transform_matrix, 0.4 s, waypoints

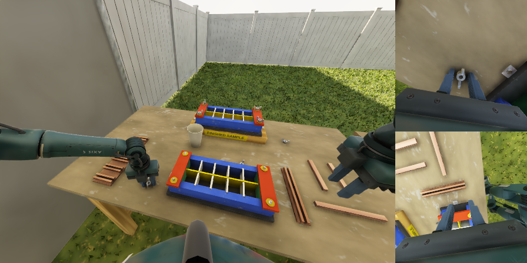R 297 -366 217, 1 0 -100, -97 24 -1, 34. L 425 210 12, -1 0 -100, 15 -99 -1, 32. Base. Head 0 38. Camera 115 0 535, 79 0 -62, 0 -100 0
right matrix: -0.235 -0.972 0.007 0.297 -0.972 0.235 0.004 -0.366 -0.006 -0.006 -1.000 0.217; gripper: 0.034
left matrix: 0.989 0.149 -0.006 0.425 0.149 -0.989 0.005 0.210 -0.005 -0.006 -1.000 0.012; gripper: 0.032
base: 0.000 0.000 0.000
head: 0.000 0.663

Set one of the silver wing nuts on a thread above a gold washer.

right matrix: -0.235 -0.972 0.007 0.298 -0.972 0.235 0.004 -0.367 -0.006 -0.005 -1.000 0.216
left matrix: 0.989 0.149 -0.003 0.425 0.149 -0.989 0.003 0.210 -0.003 -0.004 -1.000 0.010; gripper: 0.000
